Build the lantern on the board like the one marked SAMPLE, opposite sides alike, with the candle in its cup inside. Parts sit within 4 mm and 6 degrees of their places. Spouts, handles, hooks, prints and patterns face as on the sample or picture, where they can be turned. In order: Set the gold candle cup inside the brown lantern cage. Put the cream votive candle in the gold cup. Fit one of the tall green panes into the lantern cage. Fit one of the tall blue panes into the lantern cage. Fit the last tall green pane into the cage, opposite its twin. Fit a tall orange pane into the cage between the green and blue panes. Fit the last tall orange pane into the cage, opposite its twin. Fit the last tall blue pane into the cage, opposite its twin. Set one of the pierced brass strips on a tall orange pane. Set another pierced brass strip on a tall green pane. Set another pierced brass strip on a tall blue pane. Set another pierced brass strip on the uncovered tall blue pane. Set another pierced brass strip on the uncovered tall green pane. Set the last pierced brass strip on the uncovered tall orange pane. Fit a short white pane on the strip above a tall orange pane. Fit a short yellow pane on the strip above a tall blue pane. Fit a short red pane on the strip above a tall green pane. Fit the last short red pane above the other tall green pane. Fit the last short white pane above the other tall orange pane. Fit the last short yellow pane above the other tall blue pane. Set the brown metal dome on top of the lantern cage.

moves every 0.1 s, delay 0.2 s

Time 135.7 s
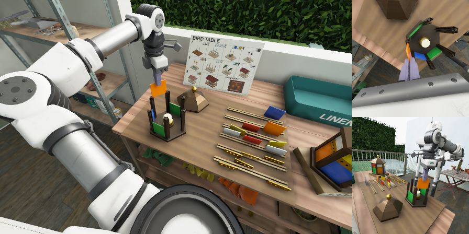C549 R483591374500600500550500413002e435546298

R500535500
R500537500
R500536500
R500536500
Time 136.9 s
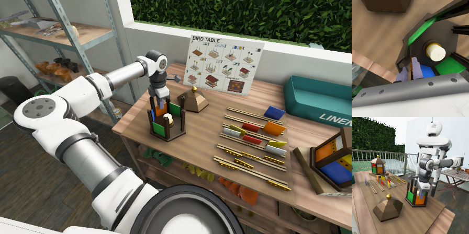C549 R483623374499600498550499413020e432560301

hold
hold
hold
R500492500
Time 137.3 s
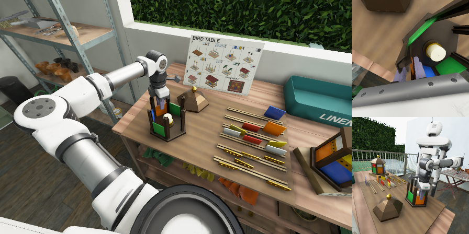C549 R483623374499600499550499413020e432560300

R500482500
R500469500
R501459500
R506452499500504499500
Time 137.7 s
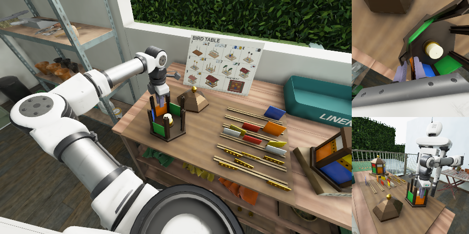C549 R483615374499600499550499413020e432557300

R513453497500508499500
R528466494500510500500
R543481492500510500500
R551493490500511500500
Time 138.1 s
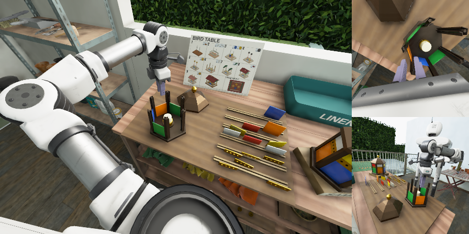C549 R489597373500600499541499409020e436548301

R553498489500511500500
R553500489500511500500
R553500489500511500500
R553500489500511499500
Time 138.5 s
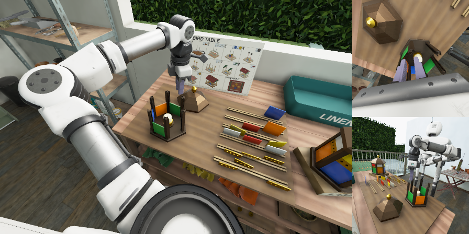C549 R511595368499600499526500403020e444546309

R553500489500511499500
R553500489500511500500
R553501489500511500500
R552501489500511499500
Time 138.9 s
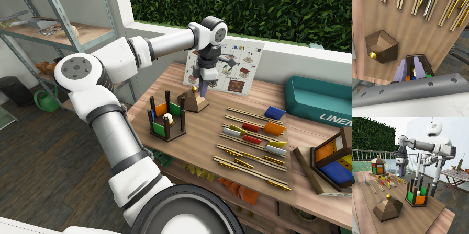C549 R534595363499600499510499400020e456545318

R552500489500511499500
R552501489500511500500
R553502489500511500500
R553503490500510500500
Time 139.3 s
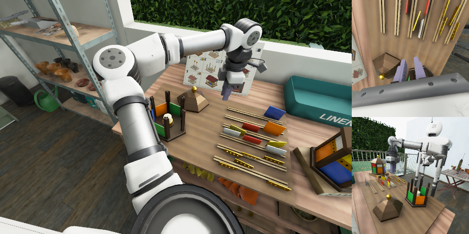C549 R556595358499600499493499400020e472545327

R552505489500510499500
R552506489500511499500
R552507489500511500500
R552510489500511500500
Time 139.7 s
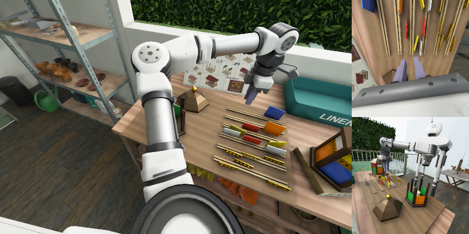C549 R576597354499600499480499402020e486546331

R551513489501511499500
R549517490501511499500
R546521490500511499500
R540530492500511500500
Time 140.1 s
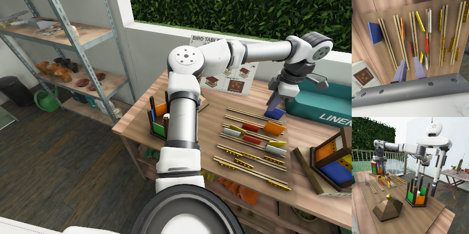C549 R600603348499600499462499408020e512550334

R532535494501510500500
R518532497501507499500
R507524499500504499500
R501513499
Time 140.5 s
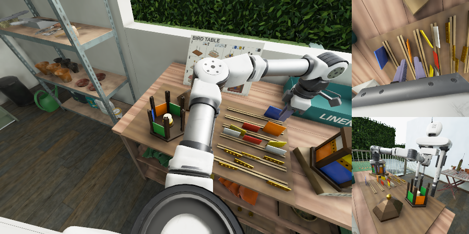C549 R614616345499600500449499414020e524558334

R500505500500501500500
hold
hold
R500500500
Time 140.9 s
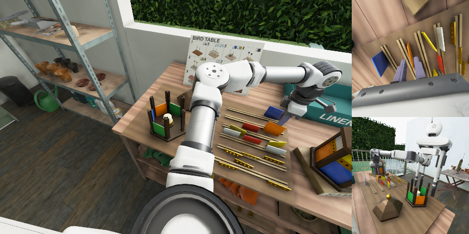C549 R614620345499600499448499415020e525560334

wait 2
R499508500
R498516500
R499518500
R500514499
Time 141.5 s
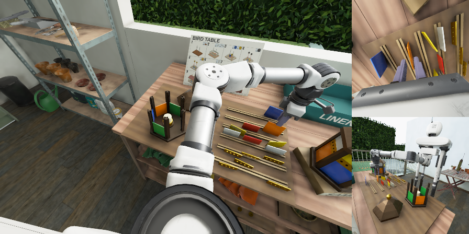C549 R614623345499600499448499415020e524561335

R500508499
hold
hold
R500500500500500500480
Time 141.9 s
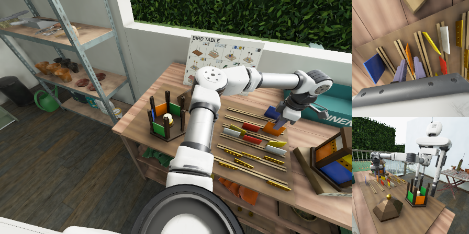C549 R614627345499600499448499415020e524563335

hold
hold
hold
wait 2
R500498500
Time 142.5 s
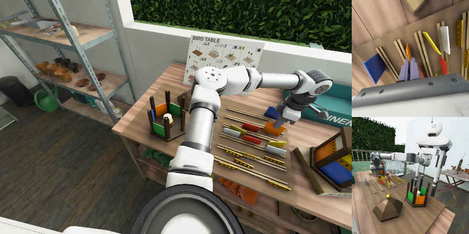C549 R614627345499600499448499415002e524563335

R500491500
R499482500500498500500
R497469500500494500500
R493458500500491500500
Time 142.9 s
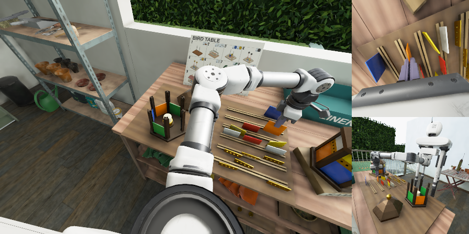C549 R614623345499600499449499414002e524561335

R484452500500489500500
R476452499500488500500
R467457499500487500500
R460464498499487500500
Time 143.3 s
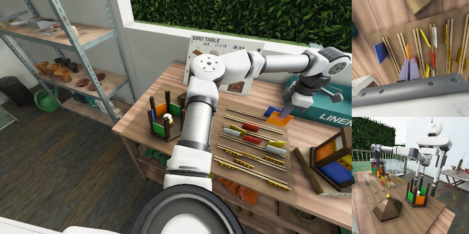C549 R607604345500600500462500407002e518551334

R454471499499487500500
R451476498499487501500e455488495
R449481498499488501500e454497496
R448485498500488501500e452499494
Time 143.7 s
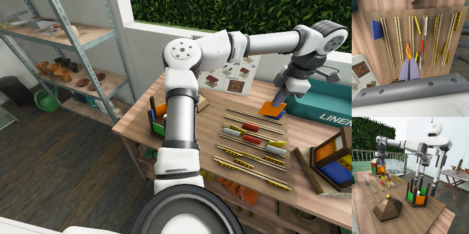C549 R591592345500600500479500402002e505544332

R446489499500487500500
R445491499499487500500
R445493499499487501500
R445495499499487501500
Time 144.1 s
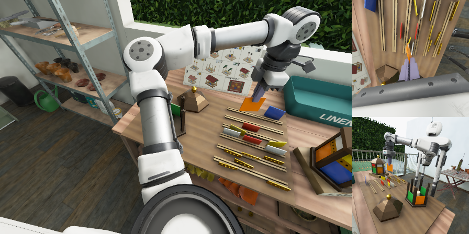C549 R566585344500600500500500400002e478542328

R445497499500488500500
R445499498500488500500
R445500498500487500500
R445500499499487501500
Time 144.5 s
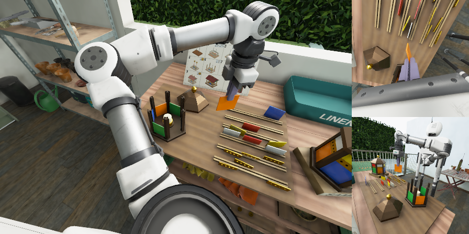C549 R545584344500600500516500401002e462542320

R445500499499488501500
R445500498500488500500
R445501498500487500500e466502461
R448502499500488501500e472500462
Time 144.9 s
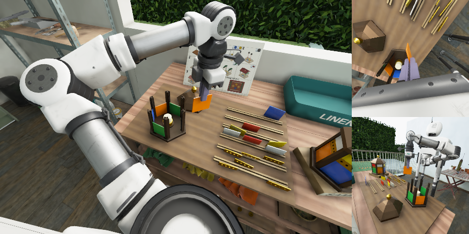C549 R518584343500600500537500407002e440545303

R462505499500491501500e481502472
R477507499500494500500
R489506500
hold
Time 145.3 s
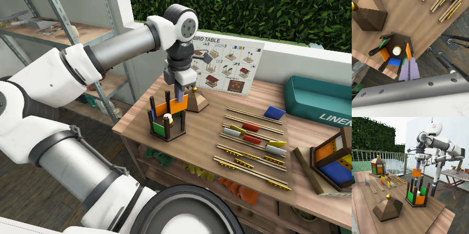C549 R502585343500600500549500413002e430546291

R499501501
hold
R500500500
hold
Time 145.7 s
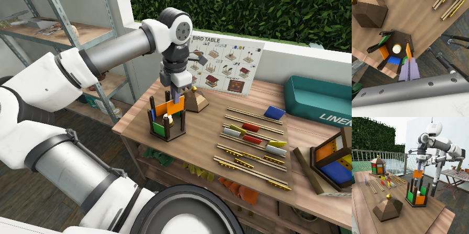C549 R500586343500600500550500413002e430546290

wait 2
R500504500
R499508499
R499510499
R500512500
R500518500
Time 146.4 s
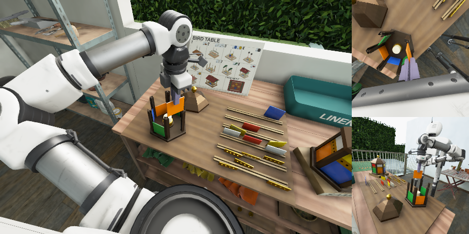C549 R500588343500600500550500413002e429548290

R500525500
R500531500
R500535500
R500537500
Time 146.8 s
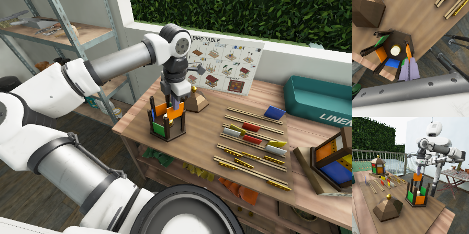C549 R500595343500600500550500413002e428551290

R500537499
R499536499
R499534500
R500526500
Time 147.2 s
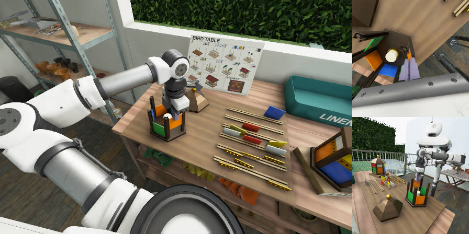C549 R500613343500600500550500413002e426559291

R500516499500500501518
R500507500
hold
hold
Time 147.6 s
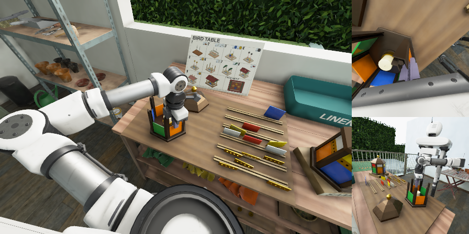C549 R500623343499600500550500413002e426563292

hold
hold
hold
hold
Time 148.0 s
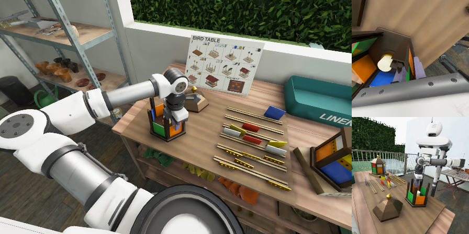C549 R500623343499600500550500413020e426563292

hold
R500492500
R500481500
R500467500
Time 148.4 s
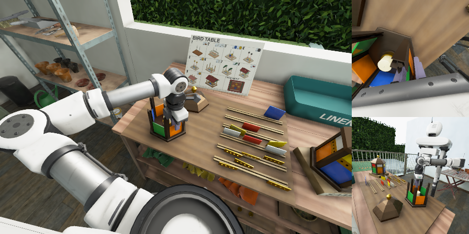C549 R500623343499600500550500413020e426562292

R501456500500501500500
R507451501500505500500
R516453504500509500500
R532467507499512500500
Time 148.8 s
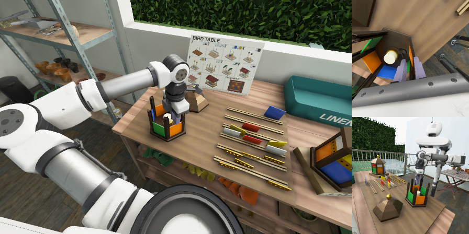C549 R501607343499600500549500413020e428554292

R546483510499513500500
R554495512500513500500
R555499513500513500500
R555500513500513499500
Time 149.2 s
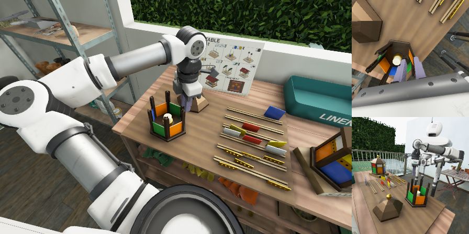C549 R516595346499600499533500406020e440548305

R554500512500513499500
R554501512501513500500
R554501512501512500500
R555500512500512500500
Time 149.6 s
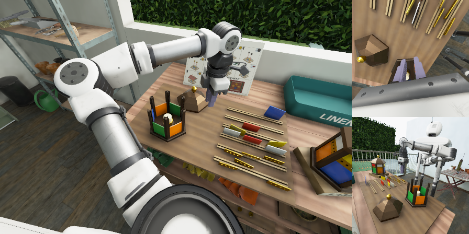C549 R536595350499600499516499401020e453548317

R554500513500513499500
R554501513501513499500
R554502512501513499500
R554503512501512500500
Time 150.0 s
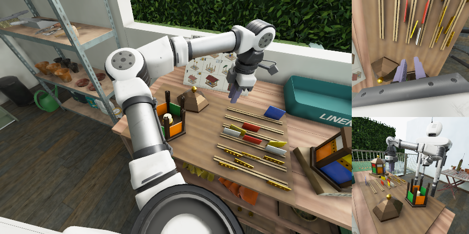C549 R563595356499600499495499400020e480548331

R554504512500512500500
R554506513500513500500
R553508513501513499500
R553510513501513499500
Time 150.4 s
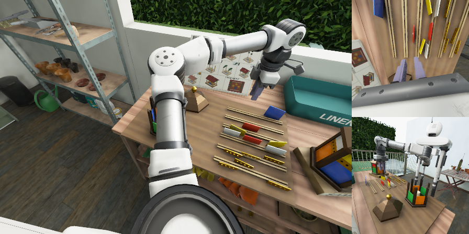C549 R586596361499600499476498403020e505551335

R552512513501513500500
R551516513501513500500
R548521512501512499500
R542530511501512499500
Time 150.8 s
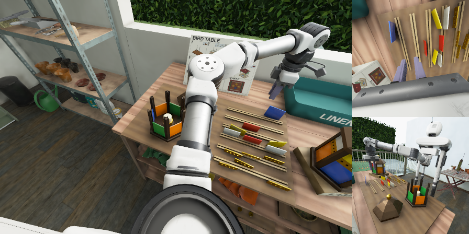C549 R609601366499600499458498409020e530556332

R533536509501512500500
R519534506501509500500
R507526504501505500500
R501515503
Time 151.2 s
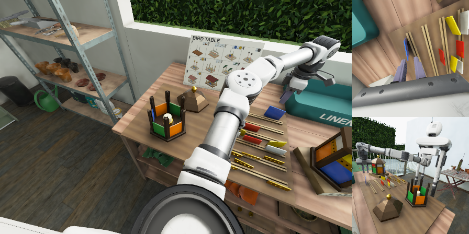C549 R625612369499600499444498417020e546563327

R500507501500501499500
hold
hold
hold
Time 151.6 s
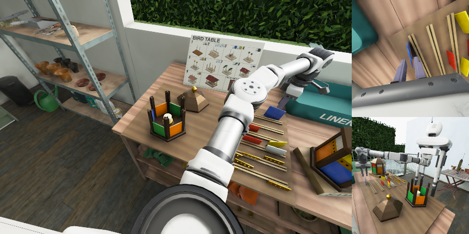C549 R627620370499600499440499420020e548567326

hold
hold
R500508500
R501516500
R501519500
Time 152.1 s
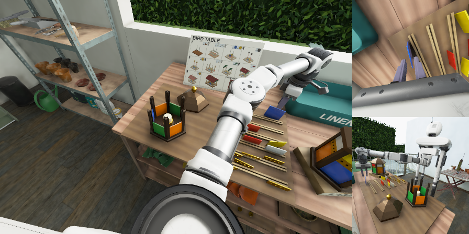C549 R627621370500600499440499420020e548567327

R500515500
R499508500
hold
hold
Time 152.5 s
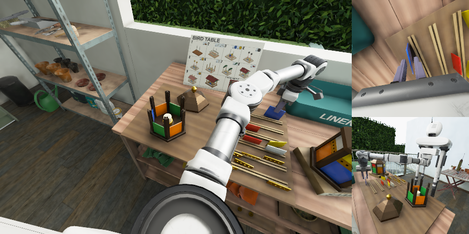C549 R627627370500600499440499420020e548570327

R500500500500500500480
hold
hold
hold
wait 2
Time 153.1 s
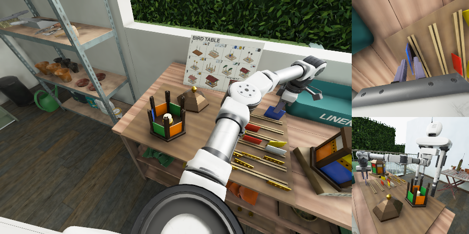C549 R627627370500600499440499420005e547570327

R500499500
R500492500
R500483500500501500500
R498470500500504500500
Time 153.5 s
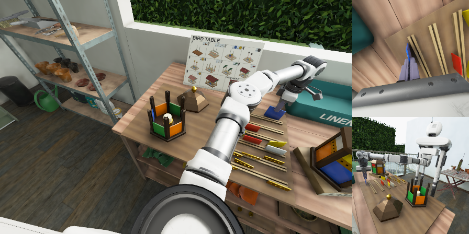C549 R627627370500600499440499420002e547570327

R494460499500507500500
R486455498500509500500
R479455497500510500500
R471458497499510500500
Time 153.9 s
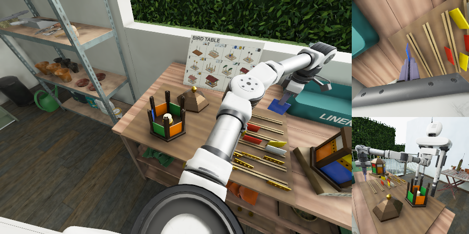C549 R624610370500600500433500426002e545562327

R464463496499510500500
R458470495499510501500
R454475495499510501500
R452480495499510500500
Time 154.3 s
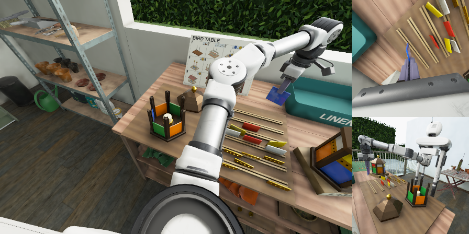C549 R609594368500600499423499437002e528553332

R451484494499510500500
R450487494500510500500
R449490494500510500500
R448493495499510501500
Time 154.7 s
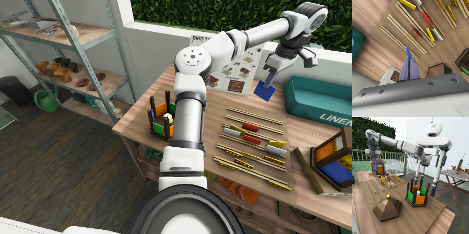C549 R588586366500600500414500449002e506549334

R448495495499510501500
R448496494499510500500
R447497494499510500500
R447499495499510500500
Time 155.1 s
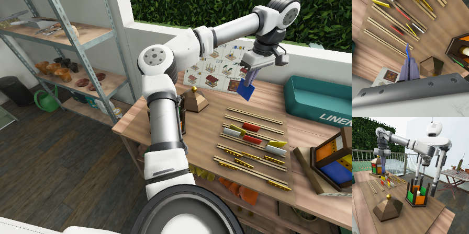C549 R566584364500600500407500463002e484548332

R448500495499510500500
R448500495500510501500e456495478
R448500495500510501500e457493475
R448499494500510500500
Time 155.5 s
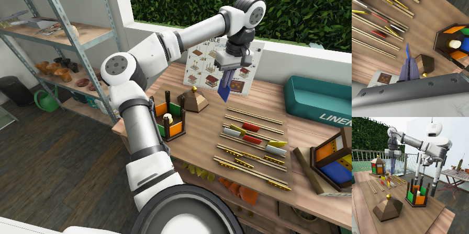C549 R543583362500600500403500477002e464549324

R448500494499510500500
R448501495499510501500e464497470
R451502495500509501500e468494469
R464505496500507500500e477501478
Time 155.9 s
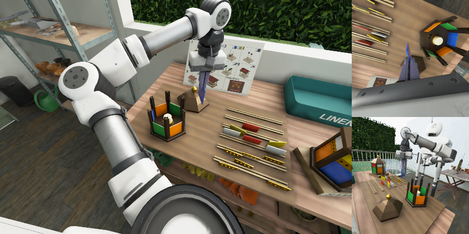C549 R524584360500600499400500490002e451550317

R479508498500505500500
R491506500
R497502500
R499501500
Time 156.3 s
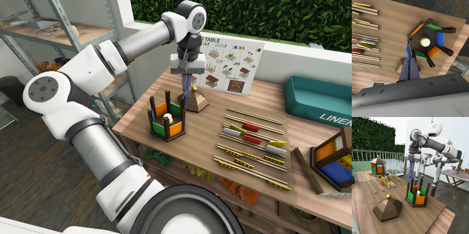C549 R510586358500600500400500500002e440550306

hold
R500500500
hold
hold
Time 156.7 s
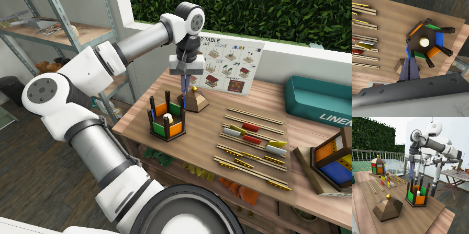C549 R510586358499600499400499500002e440551306

hold
R500504500
R499508500
R499510500
R500512500
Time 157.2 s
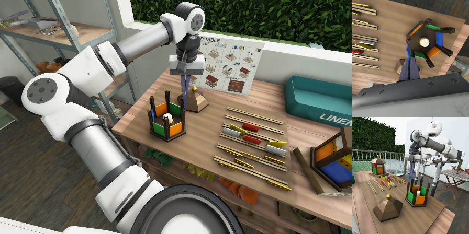C549 R510587358499600500400499500002e439551306

R500518500
R500526500
R500532500
R499535500
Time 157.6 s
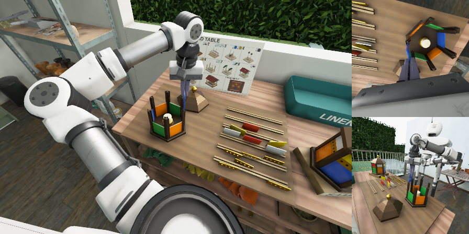C549 R510594358499600500400499500002e438555307

R499536500
R500536500
R500536500
R500534500
